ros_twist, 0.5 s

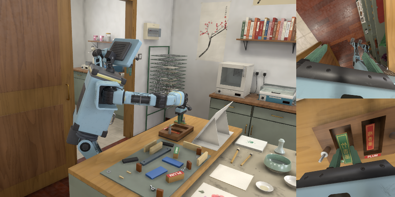R 622 -144 88, 0 0 -100, -79 -61 0, 29. L 305 373 402, 0 0 -100, 0 -100 0, 110. Base. Camera -164 -1739 742, 29 92 -26, 96 -29 4

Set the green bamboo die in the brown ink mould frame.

right_twist: {linear: {x: 0.001, y: 0.000, z: -0.043}, angular: {x: 0.00, y: 0.00, z: 0.00}}
right_gripper: {position: 0.023}
left_twist: {linear: {x: 0.000, y: 0.000, z: 0.000}, angular: {x: 0.00, y: 0.00, z: 0.00}}
left_gripper: {position: 0.110}
cmd_vel: {linear: {x: 0.000, y: 0.000}, angular: {z: 0.000}}
